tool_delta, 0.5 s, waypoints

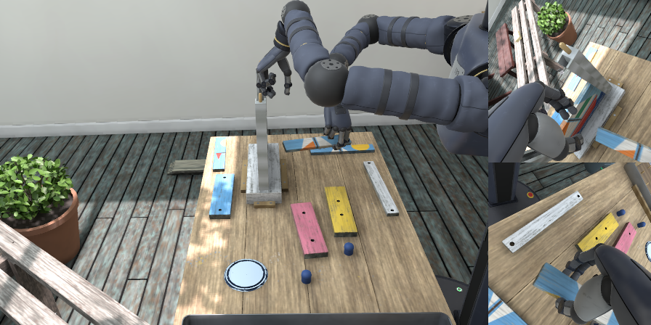R 238 672 1183, -16 94 29, 21 32 -92, 32, tips 15 22 124, 24 69 125, 6 70 125, -10 41 57, -21 41 52. L 71 506 1180, 21 97 -15, 88 -26 -40, 31, tips 15 -24 124, 24 -69 125, 6 -69 125, -10 -40 66, -21 -39 59. Base. Camera 779, -3 53 85, 100 5 0

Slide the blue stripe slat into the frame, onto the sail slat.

R470443451554479464485t502527492i498486496m500488496r499502499l500500500 L549525534471489541501t500500500m500500500r500500500l500500499 B500500500
